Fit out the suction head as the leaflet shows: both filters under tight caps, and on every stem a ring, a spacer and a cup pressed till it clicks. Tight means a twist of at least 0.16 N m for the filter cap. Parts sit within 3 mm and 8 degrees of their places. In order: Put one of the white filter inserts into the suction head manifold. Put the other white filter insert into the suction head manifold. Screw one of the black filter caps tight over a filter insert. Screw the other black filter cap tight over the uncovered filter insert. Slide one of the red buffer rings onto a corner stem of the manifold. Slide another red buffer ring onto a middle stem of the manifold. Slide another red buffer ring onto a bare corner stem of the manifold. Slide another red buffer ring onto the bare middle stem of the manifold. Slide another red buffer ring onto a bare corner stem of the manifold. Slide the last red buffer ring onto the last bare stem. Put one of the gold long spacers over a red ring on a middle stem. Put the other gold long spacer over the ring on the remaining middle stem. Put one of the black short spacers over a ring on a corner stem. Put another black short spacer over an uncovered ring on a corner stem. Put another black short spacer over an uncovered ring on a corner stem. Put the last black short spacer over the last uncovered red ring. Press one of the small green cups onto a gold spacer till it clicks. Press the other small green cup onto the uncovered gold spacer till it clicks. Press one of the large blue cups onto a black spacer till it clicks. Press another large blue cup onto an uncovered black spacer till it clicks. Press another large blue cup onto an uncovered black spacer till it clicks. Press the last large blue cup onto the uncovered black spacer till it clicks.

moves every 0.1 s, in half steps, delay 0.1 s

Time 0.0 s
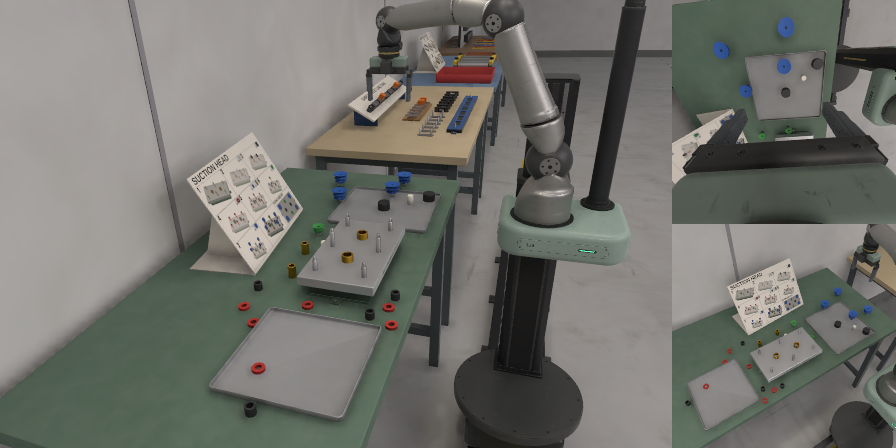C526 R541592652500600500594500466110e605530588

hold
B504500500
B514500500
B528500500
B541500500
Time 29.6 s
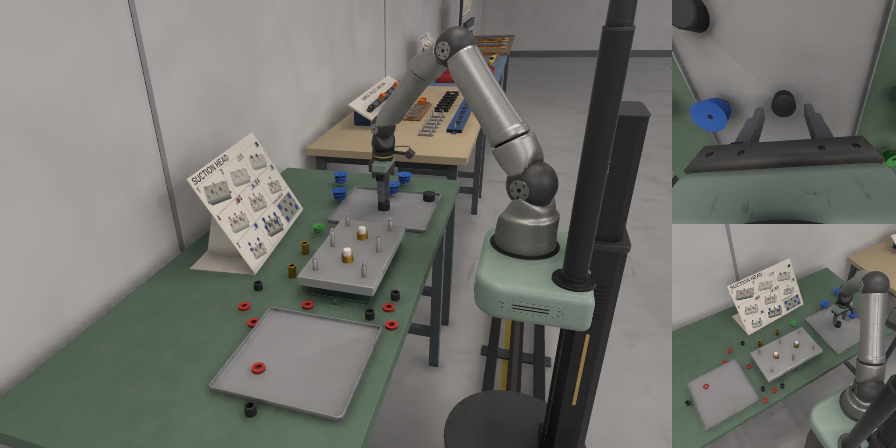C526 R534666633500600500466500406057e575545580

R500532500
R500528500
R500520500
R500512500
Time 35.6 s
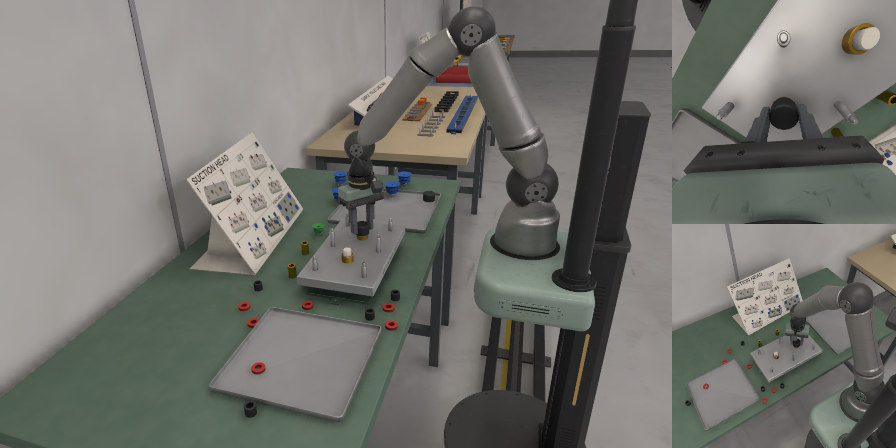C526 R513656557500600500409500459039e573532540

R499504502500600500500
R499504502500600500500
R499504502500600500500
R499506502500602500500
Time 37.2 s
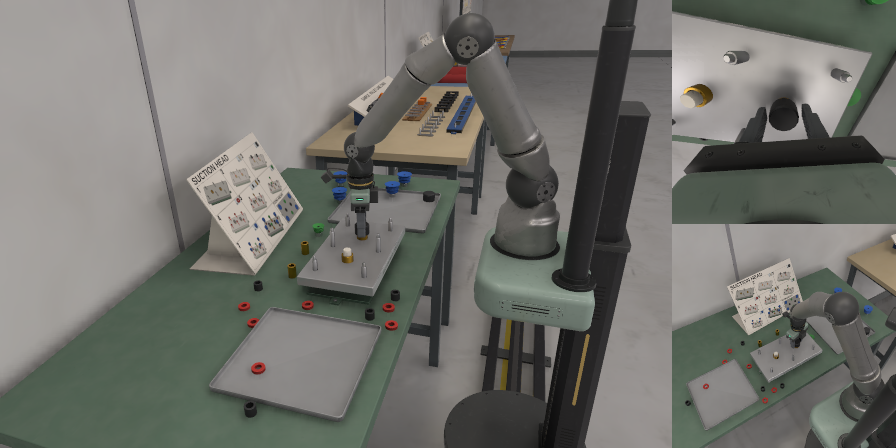C526 R513657557500600500509500600050e569534526

R500500500500414500500
R500500500500398500500
R500500500500392500500
R500500500499392502500
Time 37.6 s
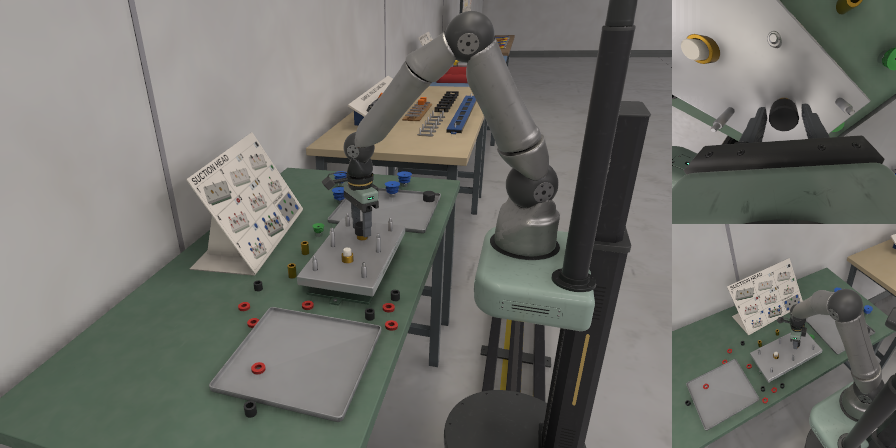C526 R513657557500600500450500586050e570533531

R500500500499392502500
R502500501500392500500
R500500500501390498500
R500500500500390500500
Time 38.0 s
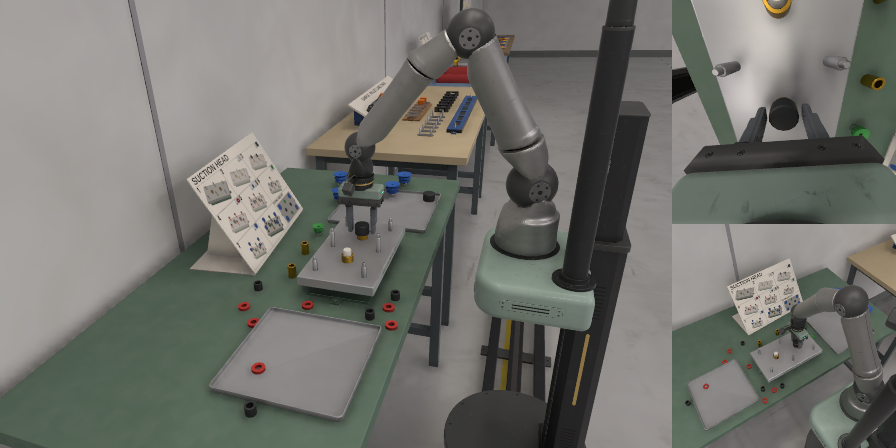C526 R513657557500600500402500521050e572533536

R500500500500392500500
R500500500500392500500
R498500499500392500500
R500500500500392500500
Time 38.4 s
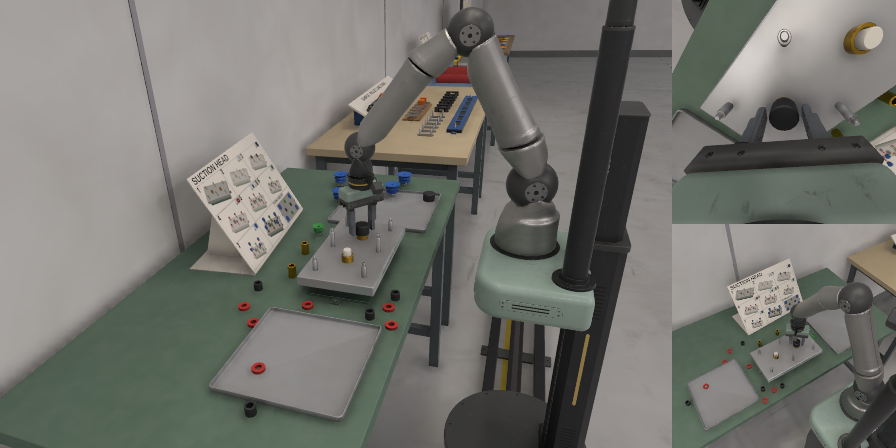C526 R513657557500600500419500442050e573532541

R500500500500390500500
R500500500500390500500
R500500500500392500500
R500500500500392500500
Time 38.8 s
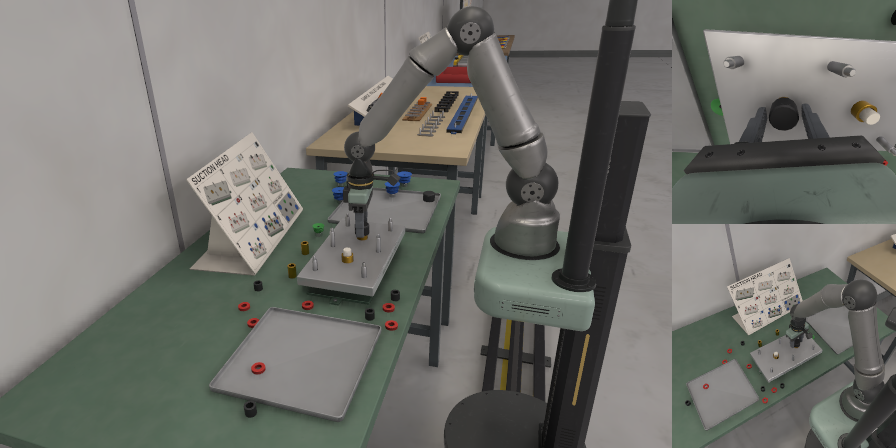C526 R513657557500600500489500401050e574532545

R500500500500392500500
R500500500500392500500
R500500500500390500500
R500500500500390500500
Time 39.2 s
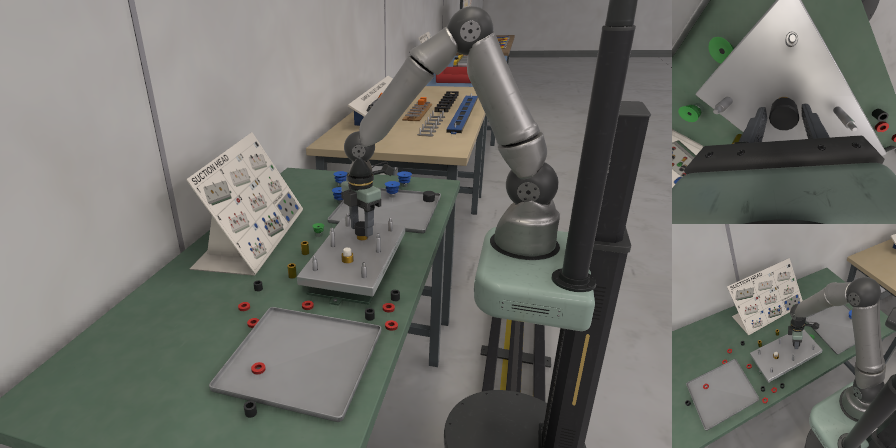C526 R513657557500600500566500425050e575533550

R500500500500392500500
R499500502502392501500
R499500502502390501500
R502500501500390500500
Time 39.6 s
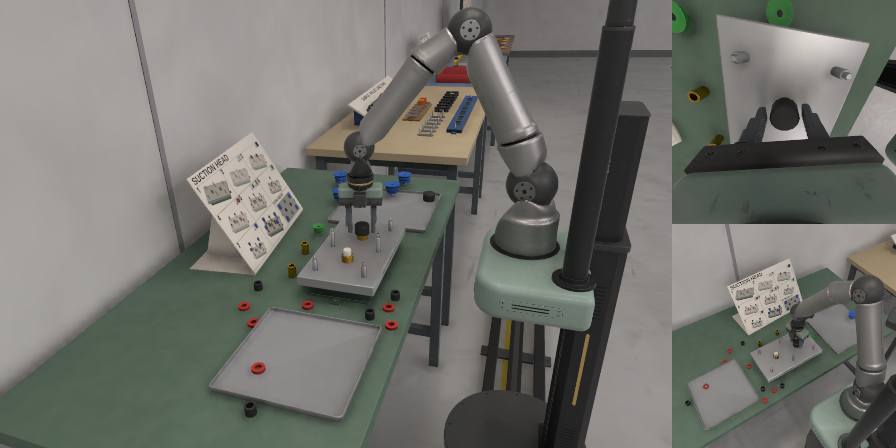C526 R512657557500600500600500509050e577534557

R500500500500392500500
R500500500500398500500
R500500500500424500500
R500502500500454500500
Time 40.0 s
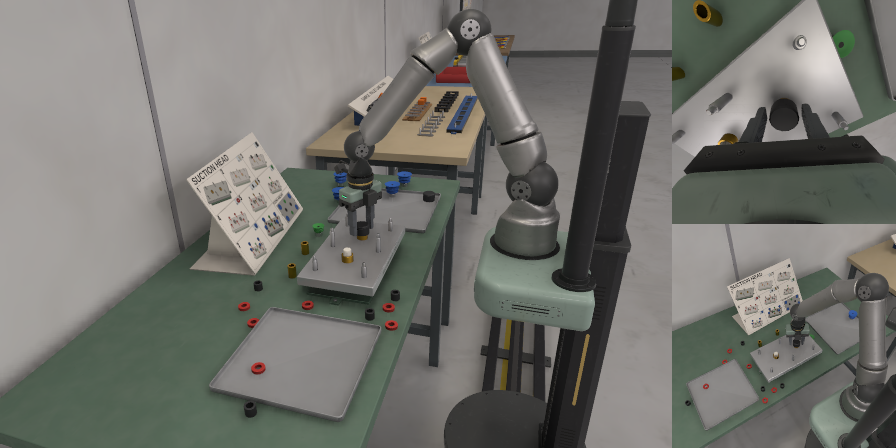C526 R513656557500600500564500577050e578535563

R500502500500478500500
hold
hold
R500500500500500500460
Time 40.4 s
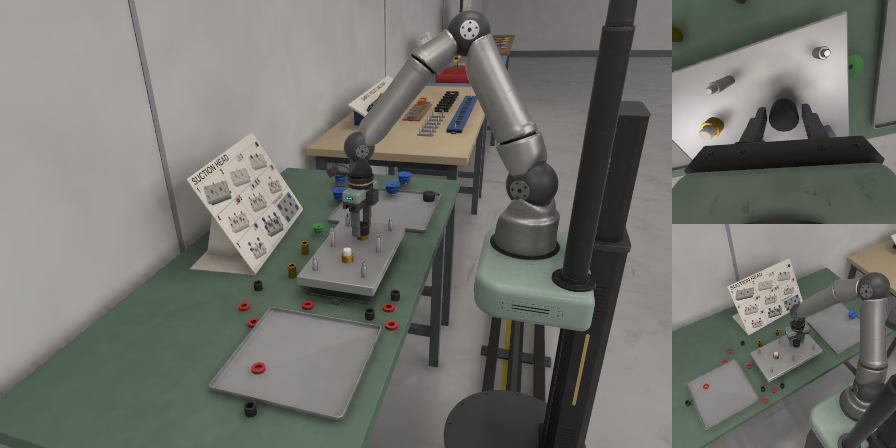C526 R513657557500600500552500585050e578535564

R500500500500500500460
R500500500500500500461
hold
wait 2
R500500500500532500500
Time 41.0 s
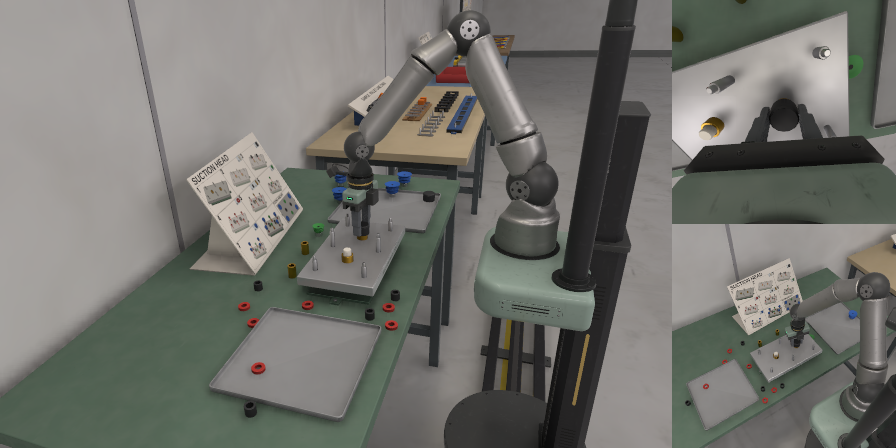C526 R513657557500600500552500586039e578535564

R500500500500566500500
R500500500500588500500
R500500500500600500500
R500500500500606500500
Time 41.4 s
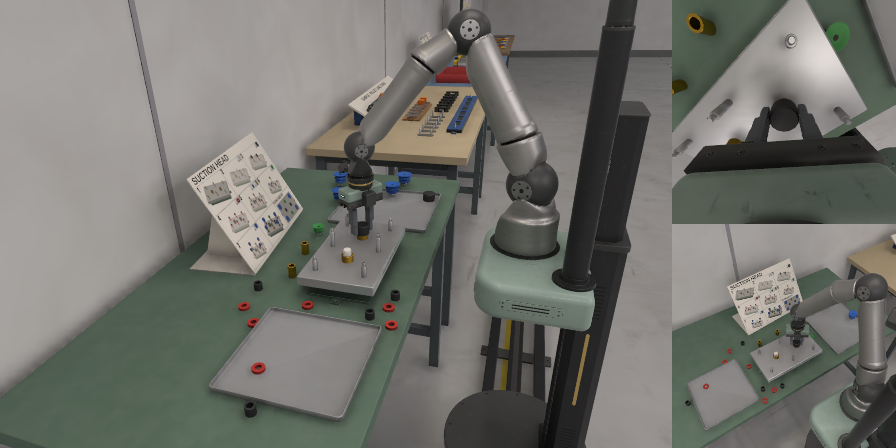C526 R513657557500600500588500548039e577534560

R500500500500608500500
R498500499500608500500
R498500499500608500500
R498500499500608500500
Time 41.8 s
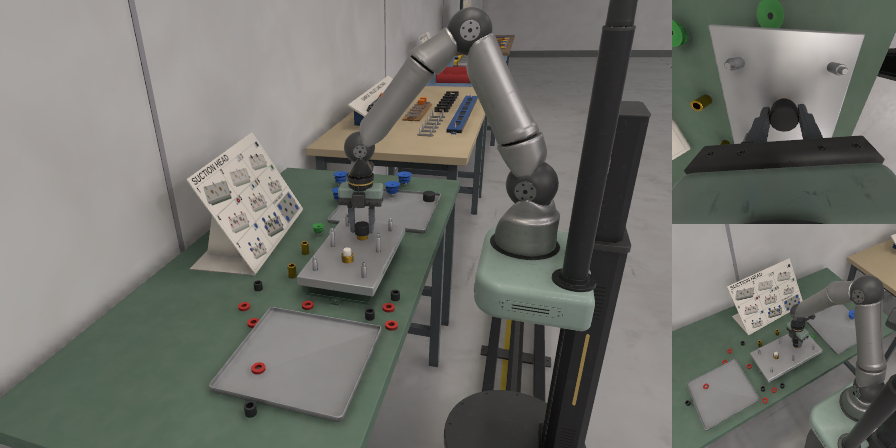C526 R513657557500600500591500459039e576533553

R498500499499608502500
R498500499499608502500
R497500500500608500500
R497500500500608500500
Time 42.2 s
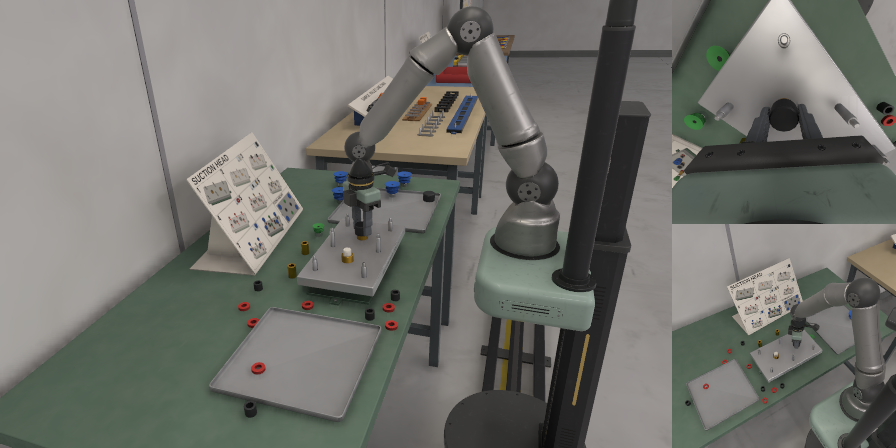C526 R513657557500600500531500405039e575533548

R497500500500608500500
R497500500500608500500
R496500502500608500500
R496500502500608500500
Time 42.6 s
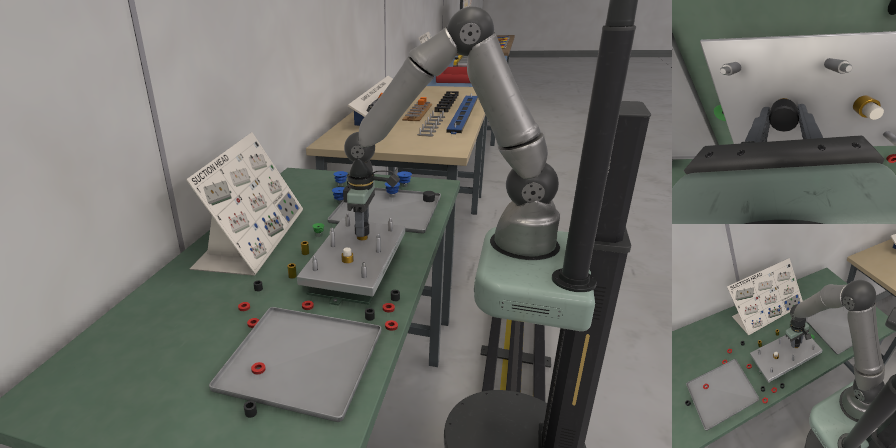C526 R513657557500600500461500408039e574532544

R496500502500608500500
R498500503500608500500
R498500503500608500500
R498500503500608500500
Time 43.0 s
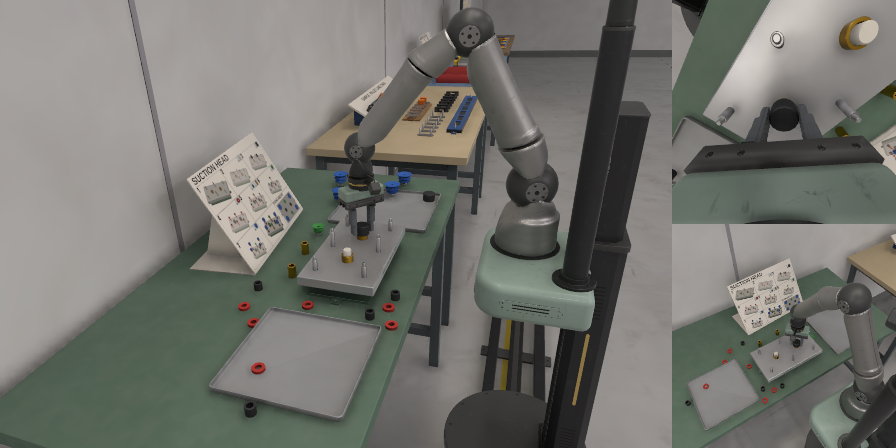C526 R513657557500600500406500467039e573532539

R498500503500608500500
R499500504500608500500
R500500503500610500500
R500500503500610500500
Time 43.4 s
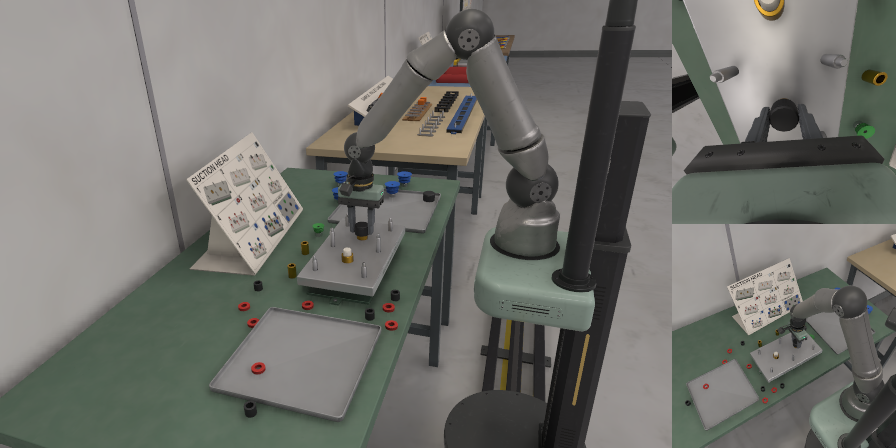C526 R513657557500600500411500546039e571533535

R500500503500608500500
R500500503500608500500
R500500503500602500500
R502500501500576500500
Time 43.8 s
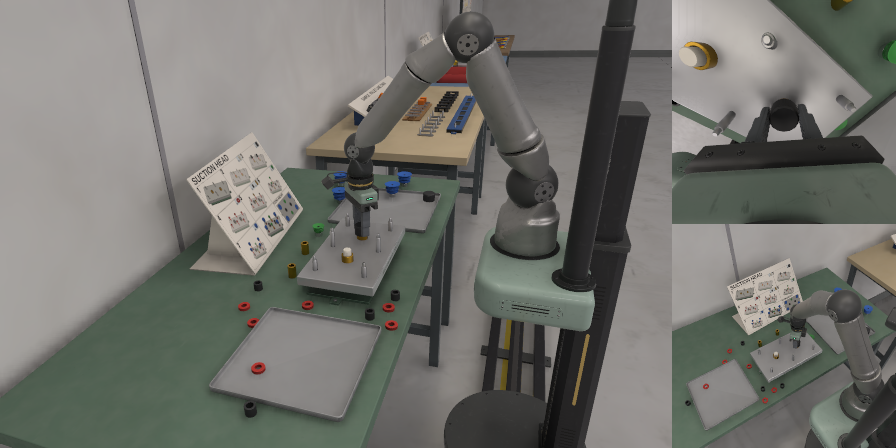C526 R512657557500600500474500597039e570534529

R502500501500546500514
R502500501500522500511
hold
hold
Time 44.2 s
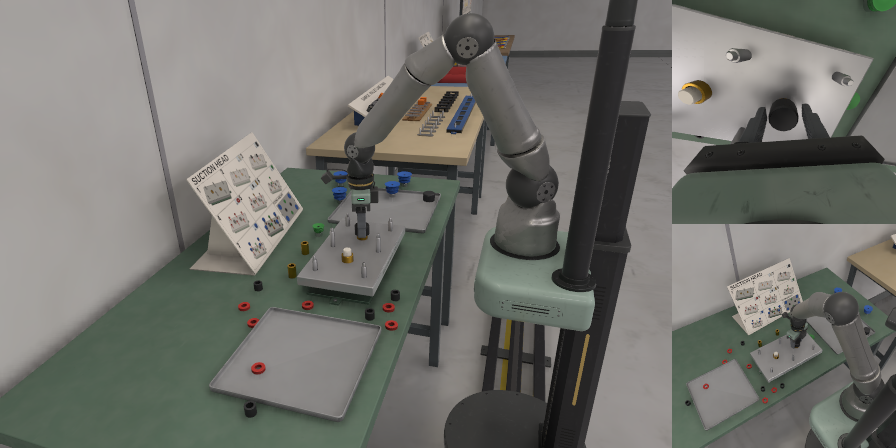C526 R513657557500600500505500600050e569534526

R500500500500494500500
R500500500500470500500
R500500500500440500500
R500500500500414500500
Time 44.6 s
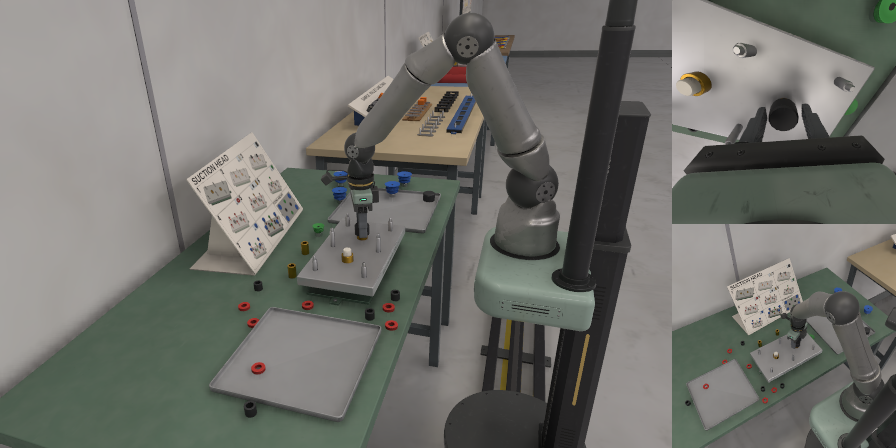C526 R513657557500600500482500598050e570534528

R500500500500398500500
R500500500500392500500
R500500500500390500500
R500500500500390500500
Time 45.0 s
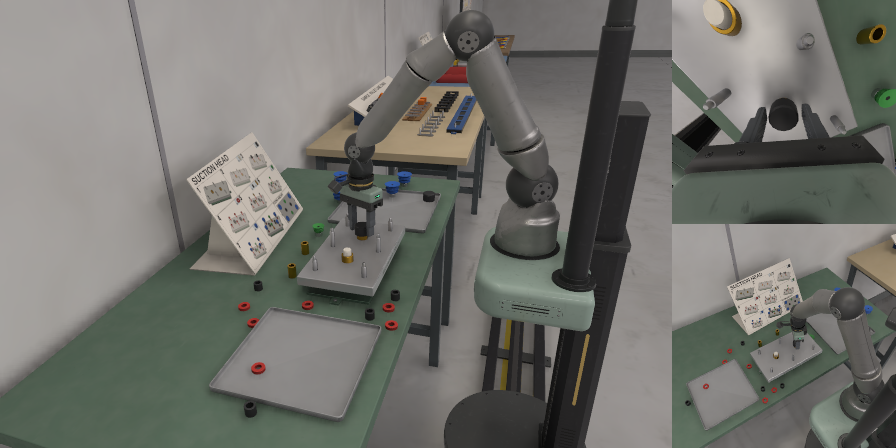C526 R513657557500600500422500563050e571533532

R500500500500392500500
R500500500500392500500
R500500500500390500500
R500500500500392500500
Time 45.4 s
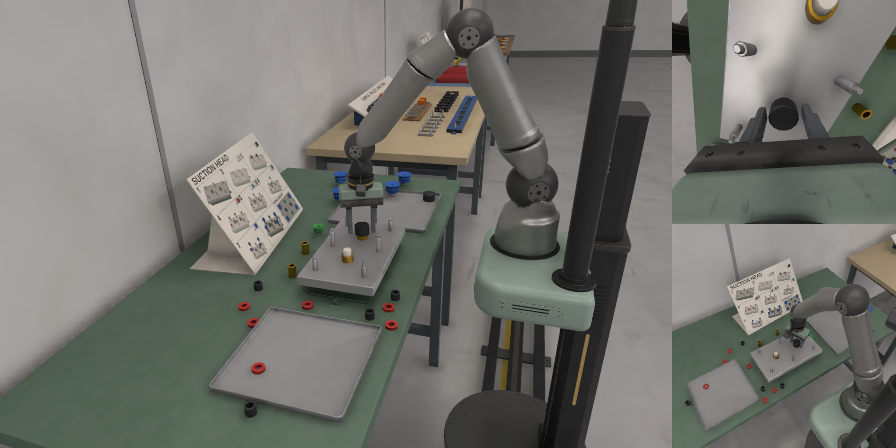C526 R513657557500600500403500474050e572533538

R500500500500392500500
R500500500500390500500
R500498500500390500500
R500498500500392500500
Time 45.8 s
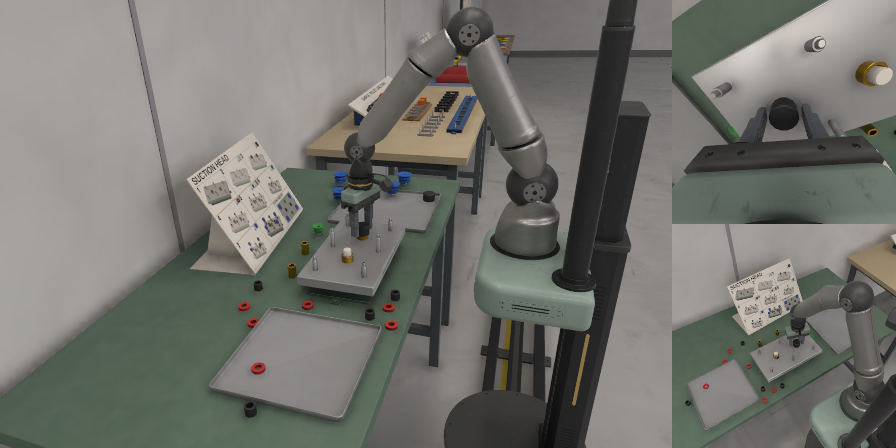C526 R513657557500600500445500416050e573532542

R500500500500392500500
R500502500500392500500
R500500500500392500500
R500500500500390500500
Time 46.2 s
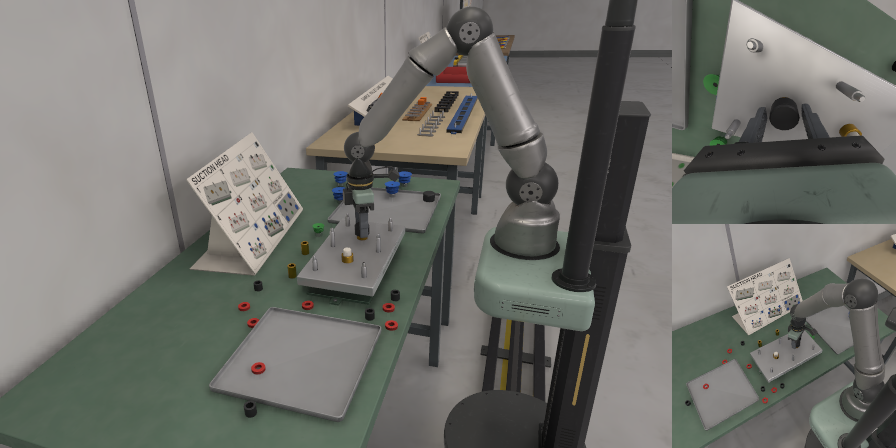C526 R513657557500600500525500403050e574533547

R500500500500390500500
R500500500500392500500
R500500500500392500500
R500500500500392500500
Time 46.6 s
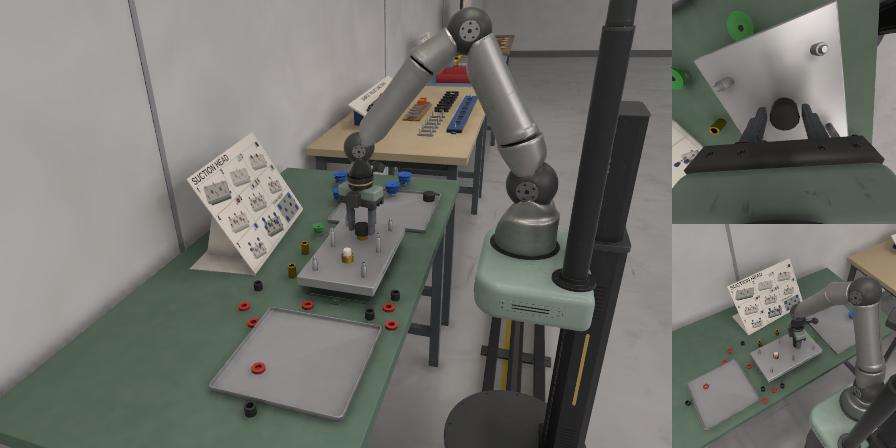C526 R513657557500600500588500453050e575533552

R500500500500390500500
R500500500500390500500
R500500500500392500500
R500500500499392502500e508508536
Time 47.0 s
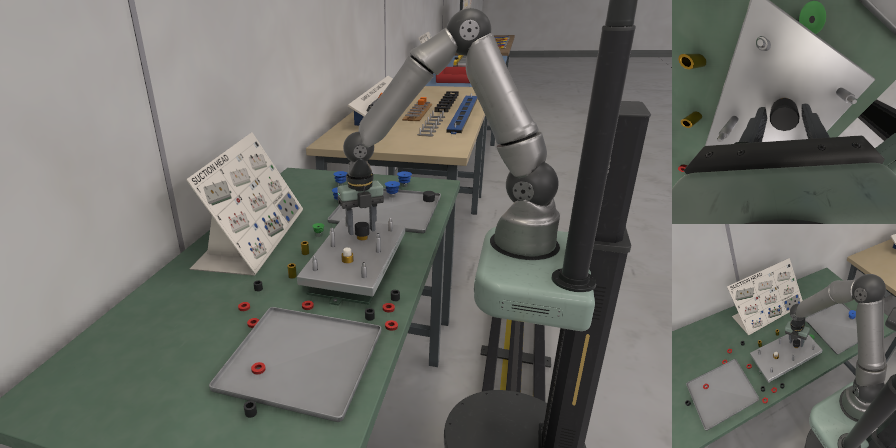C526 R513657557501600500594500534050e576534557

R500500500499396502500
R502500501500424500500
R500502500500454500500
R500500500500478500500
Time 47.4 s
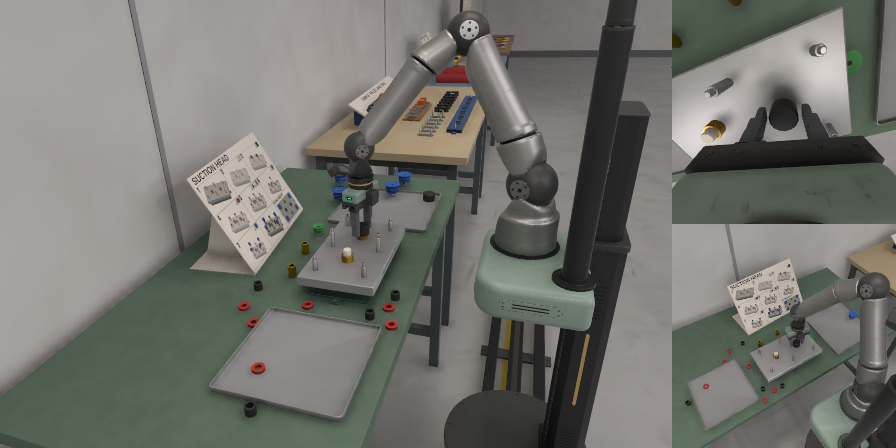C526 R513657557500600500550500587050e578536565

R500500500
hold
R500500500500500500460
R500500500500500500460
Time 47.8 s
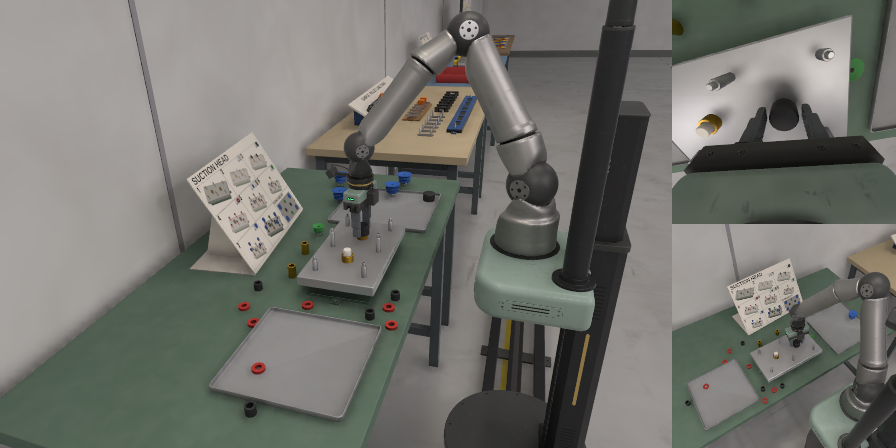C526 R513657557500600500547500588050e578536565

R500500500500502500460
hold
hold
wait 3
R500500500500530500500
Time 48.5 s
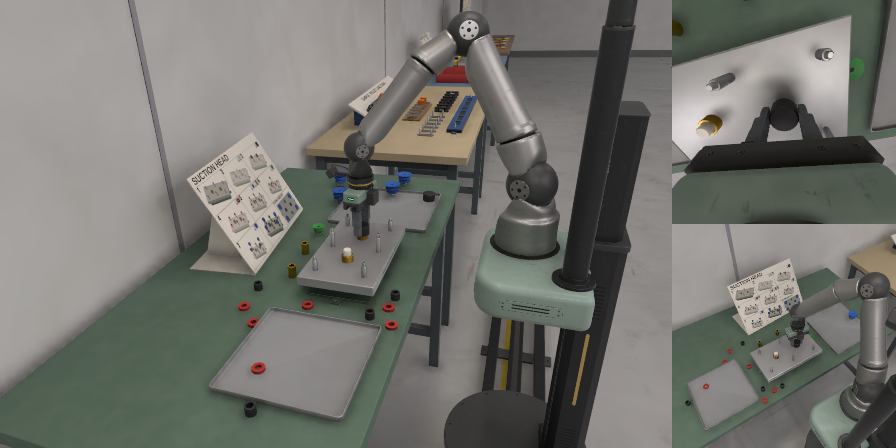C526 R513657557500600500548500588039e578536565

R500500500500564500500
R500500500500588500500
R500500500500602500500
R500500500500606500500
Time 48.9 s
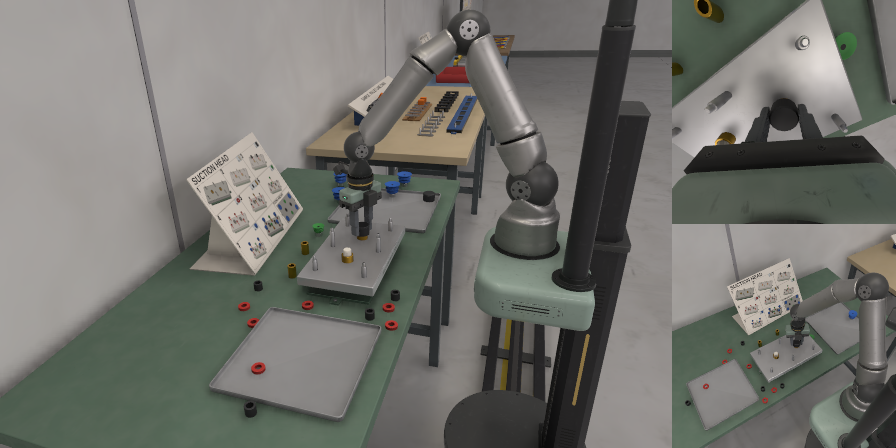C526 R513657557500600500580500560039e577535561

R500500500500608500500
R500500500500608500500
R498500499500608500500
R498500499500608500500
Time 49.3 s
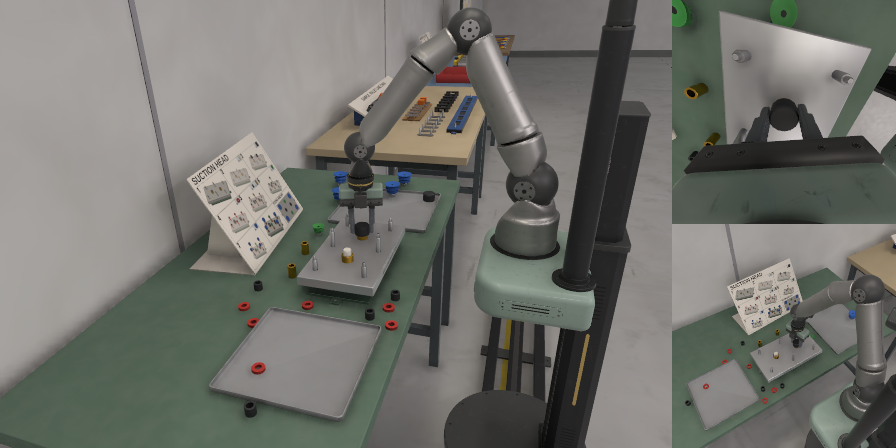C526 R513657557500600500599500483039e576533555

R498500499500610500500
R497500500500610500500
R497500500500608500500
R497500500500608500500
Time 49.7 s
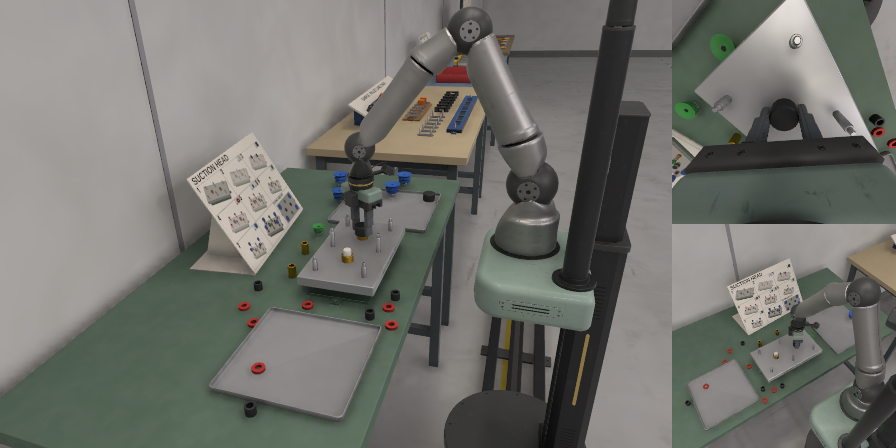C526 R513657557500600500553500415039e575533549

R497500500500608500500
R497500500500610500500
R497500500500610500500
R497500500500608500500
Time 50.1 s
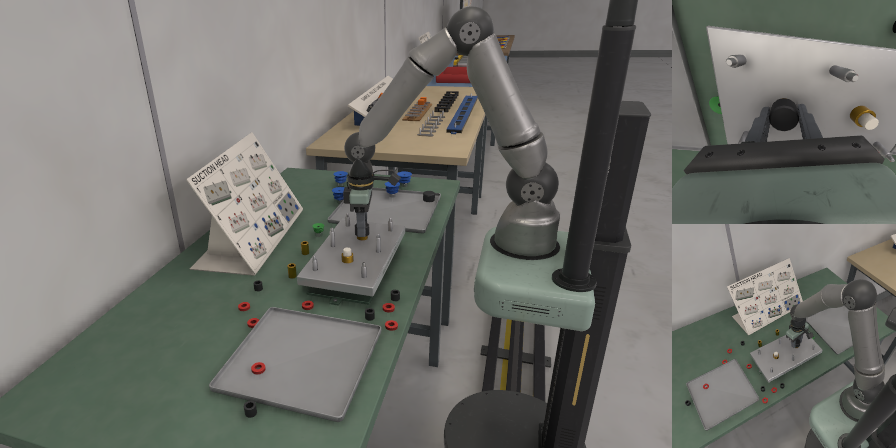C526 R513657557500600500473500404039e574532544

R498500503500608500500
R498500503500608500500
R498500503500608500500
R498500503500610500500
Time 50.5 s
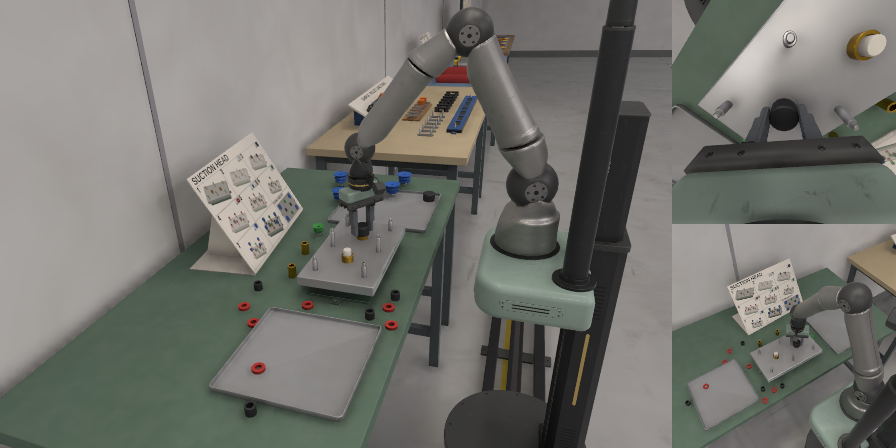C526 R513657557500600500411500454039e572532540

R499500502500610500500
R499500502500608500500
R500500503500608500500
R500500503500608500500
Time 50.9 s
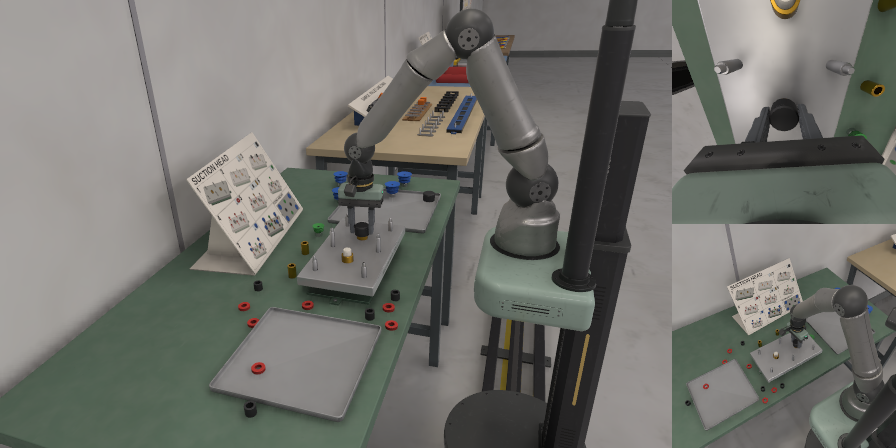C526 R513657557500600500406500535039e571533535

R500500503500610500500
R500500503500610500500
R500500503500604500500
R502500501500576500500
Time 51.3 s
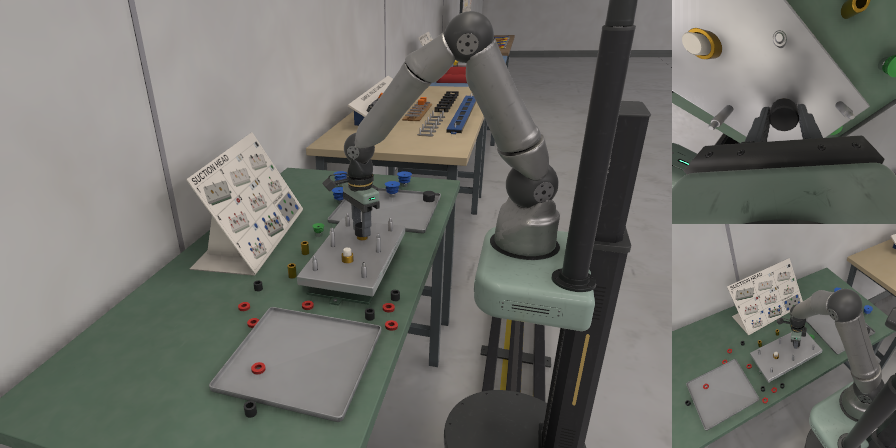C526 R513657557500600500463500593039e570534529

R502500501500546500515
R502500501500522500511
hold
hold
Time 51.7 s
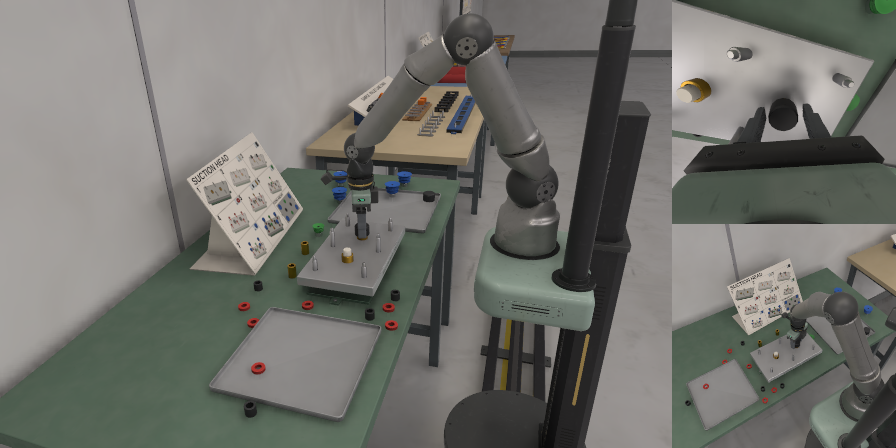C526 R513657557500600500503500600050e569534526

R500500500500494500500
R500500500500468500500
R498500499500438500500
R500500500500414500500
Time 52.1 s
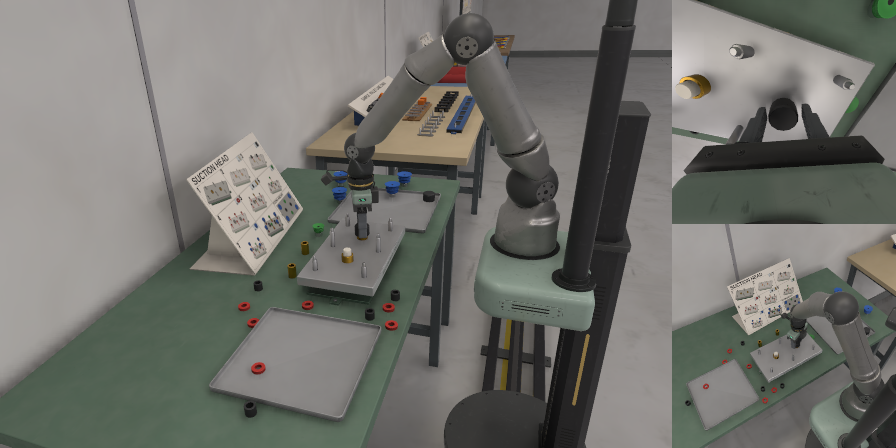C526 R513657557500600500486500599050e569534528

R500500500500398500500
R500500500500392500500
R500500500500392500500
R500500500500392500500
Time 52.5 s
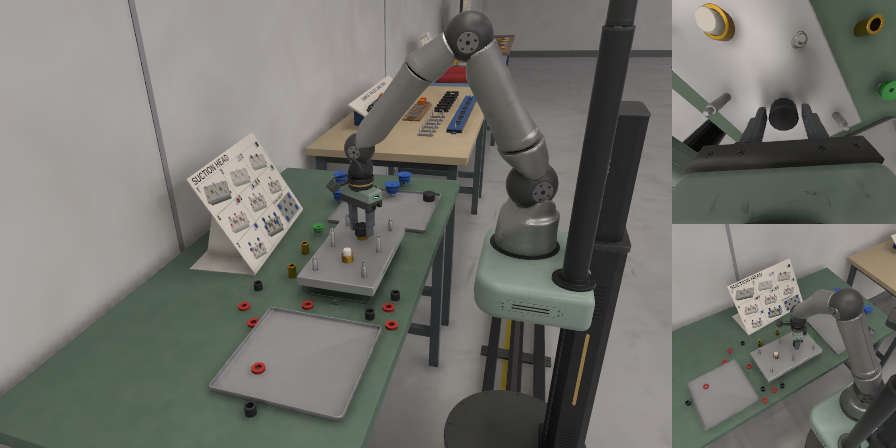C526 R513657557500600500428500569050e570533532

R500500500500392500500
R500500500500390500500
R500500500500390500500
R500500500500392500500
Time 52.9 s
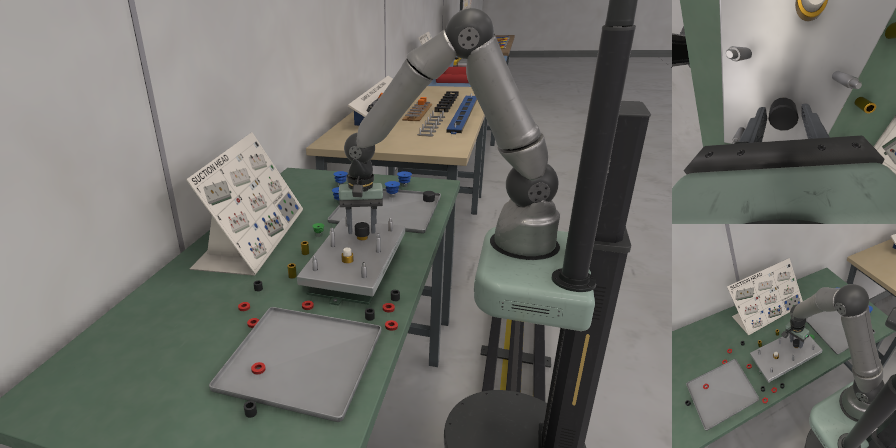C526 R513657557500600500402500483050e572533539

R500500500500392500500
R500500500500392500500
R500500500500392500500
R500500500500390500500
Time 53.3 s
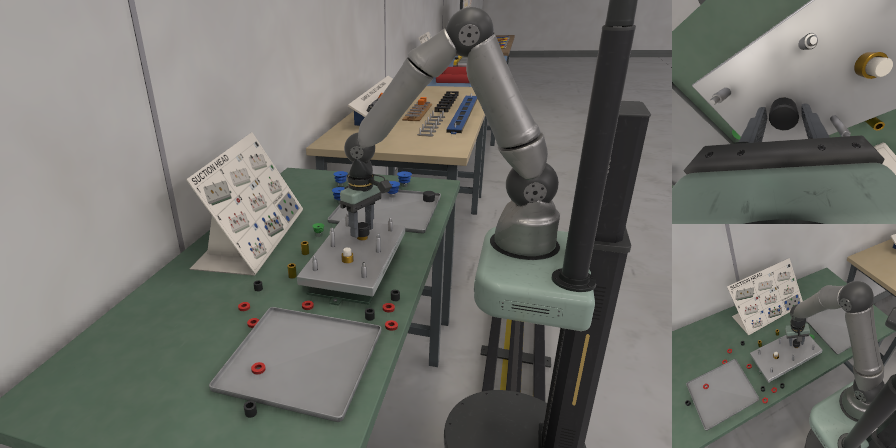C526 R513657557499600500438500422050e573532542

R500500500500390500500
R500500500501392498500
R500500500501392498500
R500500500500392500500
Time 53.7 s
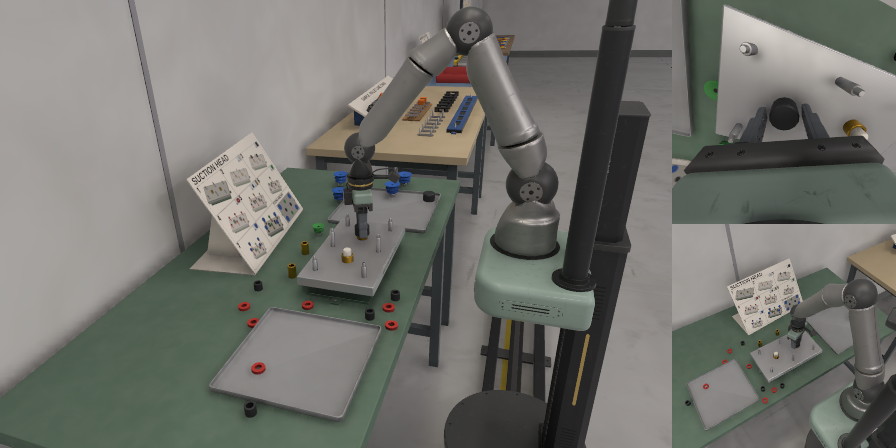C526 R513657557500600500516500401050e574533547

R502500501500390500500
R502500501500390500500
R500502500500392500500
R500502500500392500500
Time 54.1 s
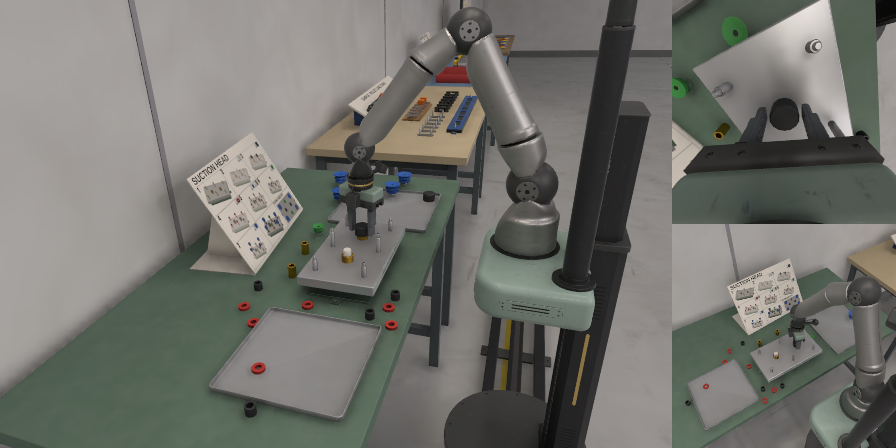C526 R513657557500600500584500446050e575533552

R500500500500390500500
R500498500500392500500
R500500500500392500500
R500500500500390500500
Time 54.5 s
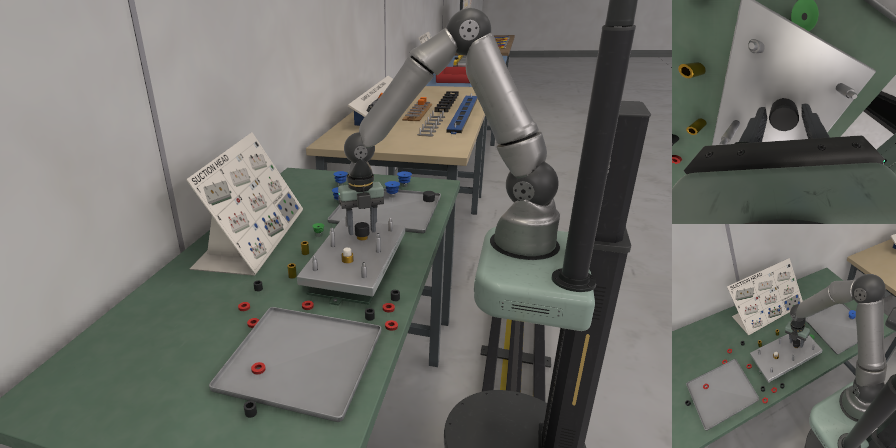C526 R513657557500600500597500526050e576534558

R500500500500396500500
R500500500500424500500
R500500500500454500500
R498500499500478500500
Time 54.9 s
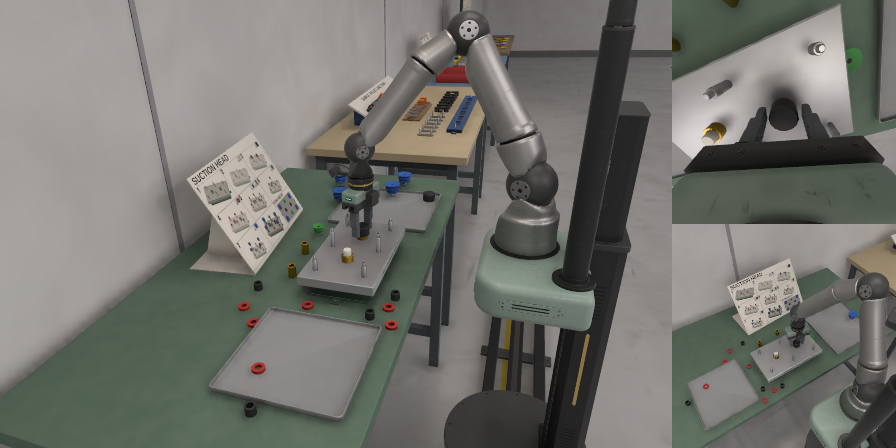C526 R513657557500600500554500584050e577536564

hold
hold
R502500501500502500460
R502500501500500500460
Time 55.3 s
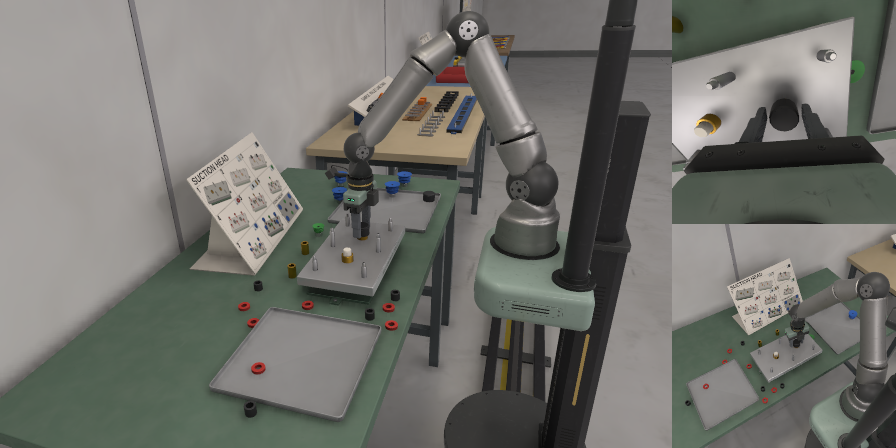C526 R513657557500600500546500589050e577536565

R500500500500500500460
R500500500500500500490
R500500500500500500490
R500500500500500500490
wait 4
R500500500499532502500
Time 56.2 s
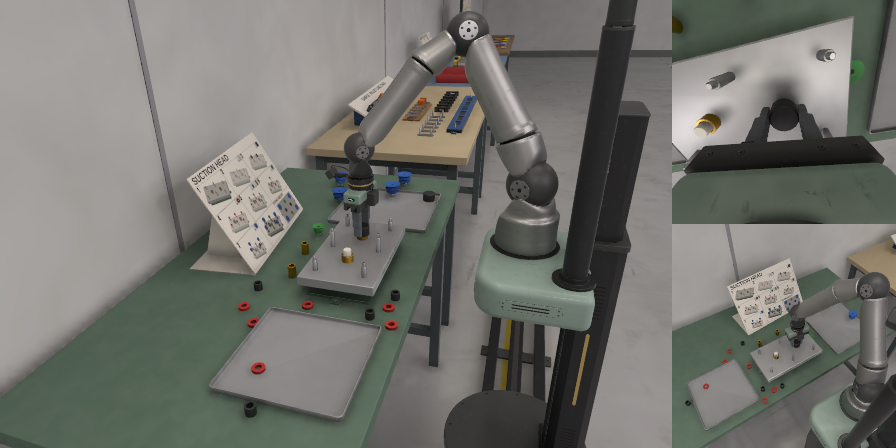C526 R513657557500600500546500589039e577536565

R500500500499564502500
R500500500500588500500
R500500500500602500500
R500500500499606502500
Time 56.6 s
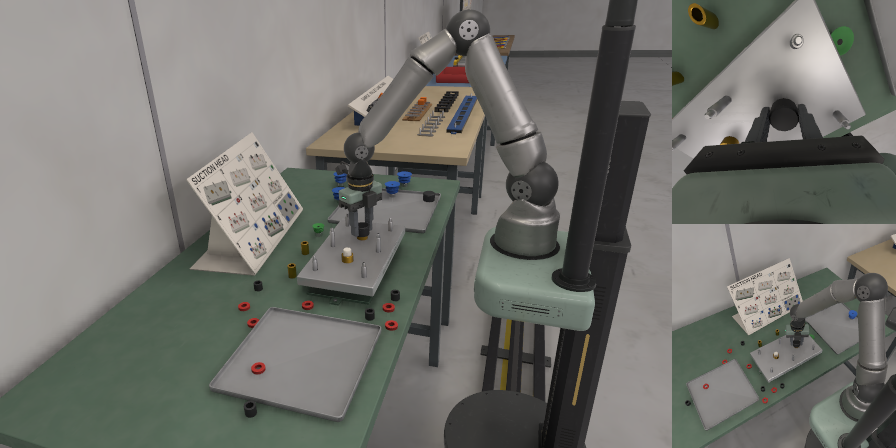C526 R513657557500600500584500554039e577535561

R500500500500608500500
R500500500500608500500
R498500499499608502500
R498500499500608500500
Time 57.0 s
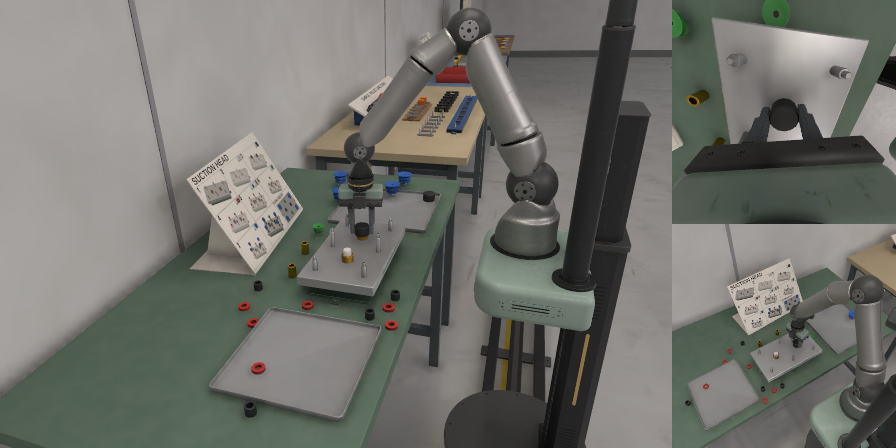C526 R513657557500600500594500465039e575533553

R498500499500608500500
R497500500500608500500
R497500500500608500500
R497500500502608501500
